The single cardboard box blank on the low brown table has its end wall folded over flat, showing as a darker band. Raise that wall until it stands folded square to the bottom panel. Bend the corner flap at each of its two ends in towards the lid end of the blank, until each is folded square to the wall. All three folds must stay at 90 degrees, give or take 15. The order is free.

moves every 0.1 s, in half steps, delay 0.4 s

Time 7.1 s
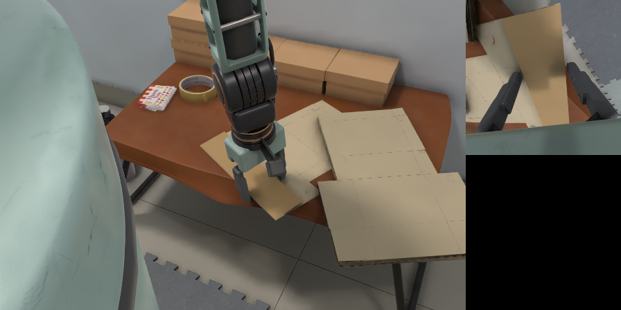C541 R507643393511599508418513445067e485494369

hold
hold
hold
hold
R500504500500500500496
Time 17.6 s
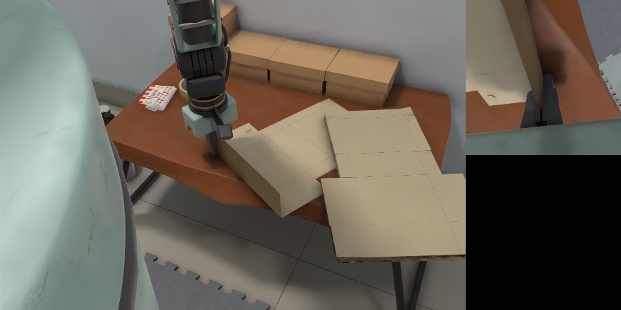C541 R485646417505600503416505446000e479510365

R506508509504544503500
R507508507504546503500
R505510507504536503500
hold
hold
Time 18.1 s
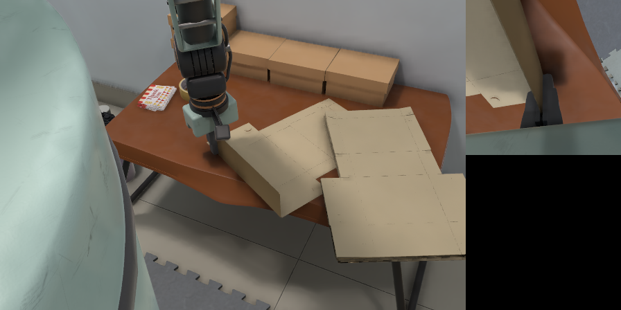C541 R486646418505600503411505454000e478511365

hold
hold
R503508505502516502500
R507508505504536503500
R511508506504562503500
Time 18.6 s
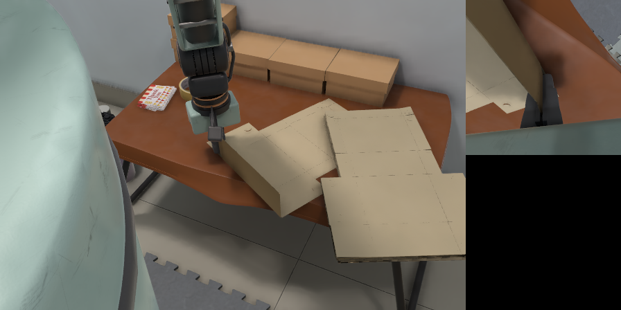C541 R487646418505600503404505472000e478511366

R513508504506580503500
R516508503506592503500
R516508501506598503500
R516508499506602503500
R517508497506602503500
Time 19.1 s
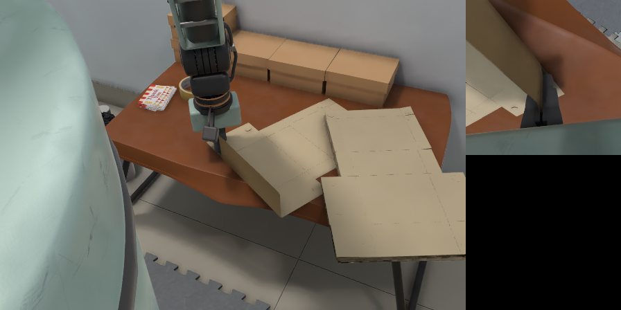C541 R488646418504600503400504492000e477511366

R515508495506602503500
R514508492506600503500
R512508492504588503500
R507508493504570503510
R505508495502548502508
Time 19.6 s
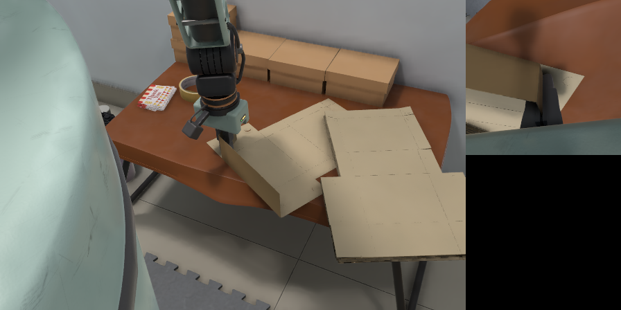C541 R491646418504600503416502554000e476510366

R502508498502528502500
hold
hold
R502506502
hold
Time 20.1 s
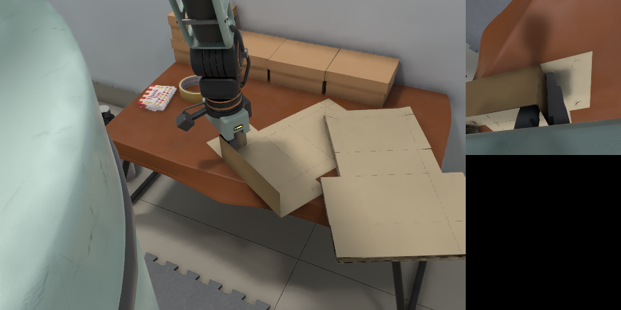C541 R492646416504600503453499588015e474509368

hold
hold
hold
R500470502500500500510
R498436502
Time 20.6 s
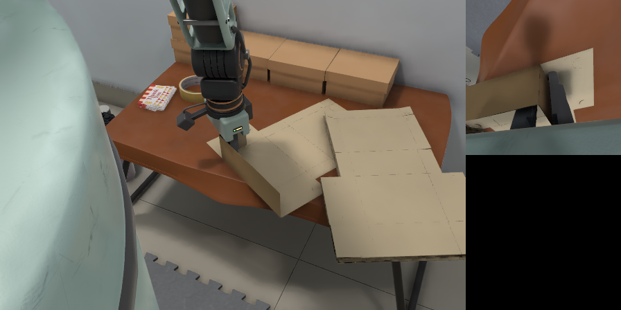C541 R492646416503600503456498590014e474509368

R495404503
R494398497498502500500
R503410482498512500500
R515428464500526500500
R524452445500550500500
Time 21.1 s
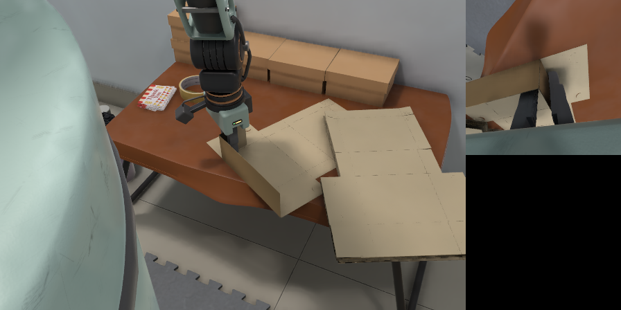C541 R492640416503600504456498590014e475504369

R530468432502572502540
R533482427502588502540
R538492422504596503528
R538498422504600503500
R539502420504600503500
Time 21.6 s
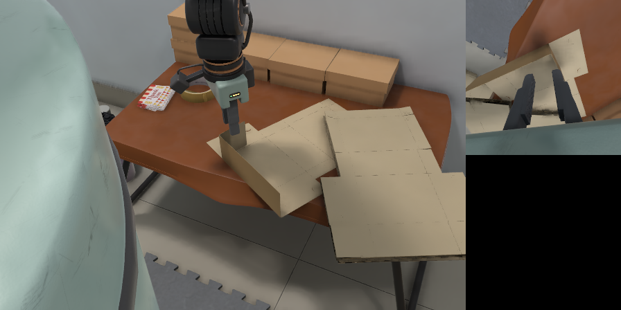C541 R494625410504600504471498596028e476482374

R537508419502600502500
R536512421502598502500
R530518436502598502500
R523520451504594503500
R513518472502570502500
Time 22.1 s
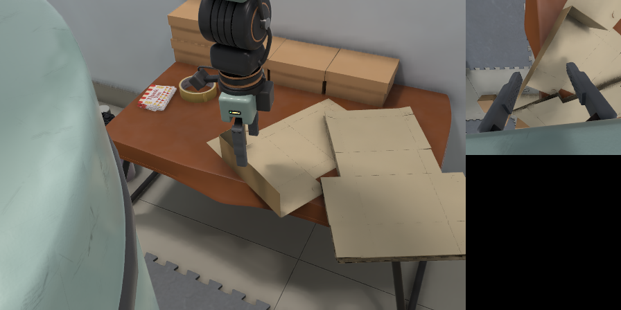C541 R501622395504600504535495594065e480474374

R507512485
hold
hold
hold
hold
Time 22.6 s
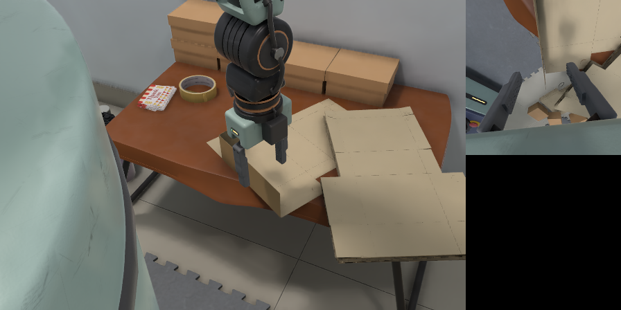C541 R506625384504600503582495558065e488474371

R502532500500500500504
R504560501
R504584499
R504590503
R504580503
R502566502
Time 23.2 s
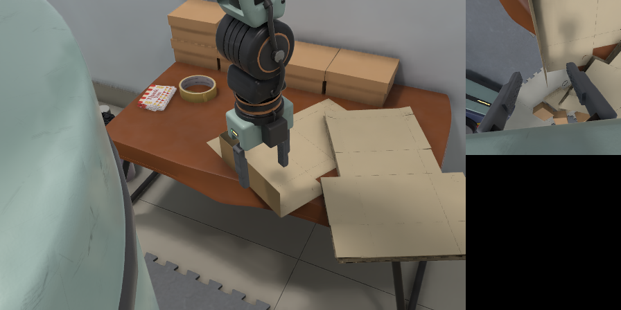C541 R506626383504600503584495554065e488475371

R502544502
hold
hold
R500506502500500500460
R500506502500500500460
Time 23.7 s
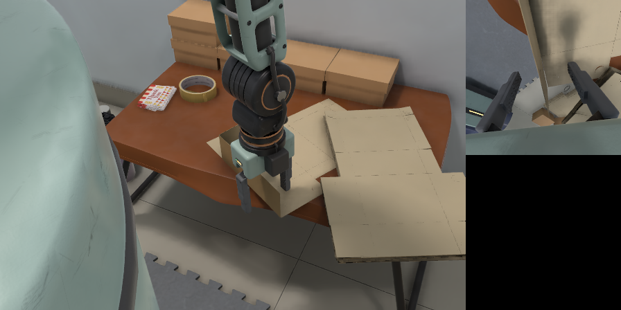C541 R507640383504600503584495554069e487490369

R500506502498500500460
hold
R500504502498500500460
R500504500500500500467
hold
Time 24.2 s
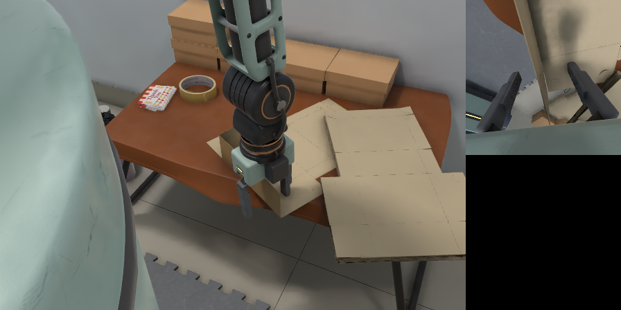C541 R507643383504600504584494554066e487492368

hold
R500504502500496500500
R501504504498484500500
R503504505496468499500
R505504507496456499500
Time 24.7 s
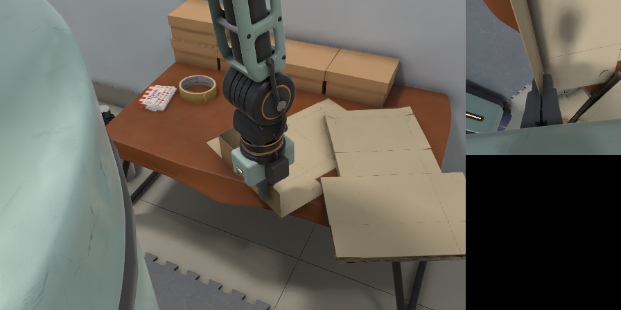C541 R507643383504600503584494554000e487493368

R507504507496452499500
R505504505496464499500
hold
hold
hold
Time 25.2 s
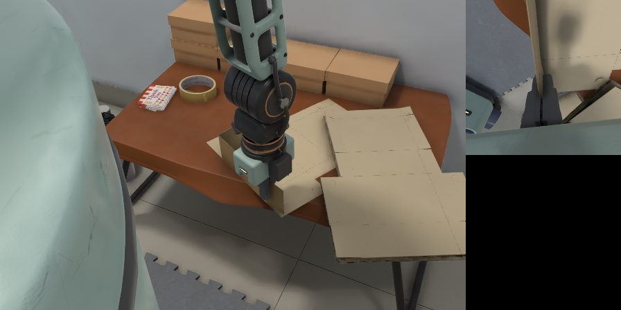C541 R508643384504600503574495567000e487493368

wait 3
R500504500
hold
hold
R502504502498482498500
R503504505498462498500
R505504509496436497500
R506504513494418497500
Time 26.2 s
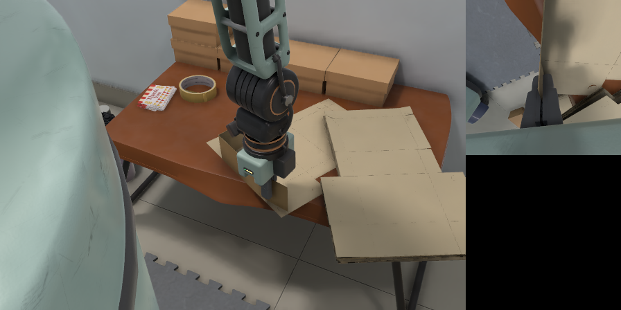C541 R508643384504600502565496576000e488493368

R505504517494406497500
R503504517494400497500
R501504518494396497500
R499504518494396497500e540490483
R497504518492396497500e540490483
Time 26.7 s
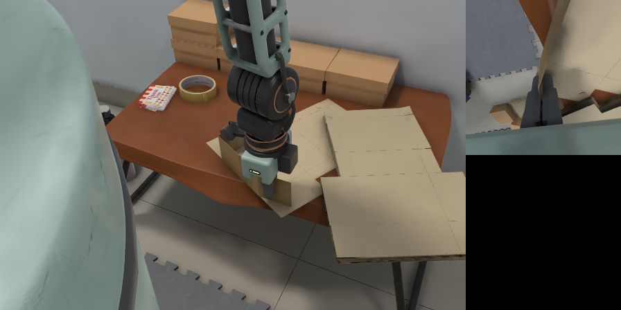C541 R509643385504600503542496591000e488493368

R495504517494400497500e537490484
R494504513494412497500
R494504511494430497510
R497504508496452497508
R497504504498472500500
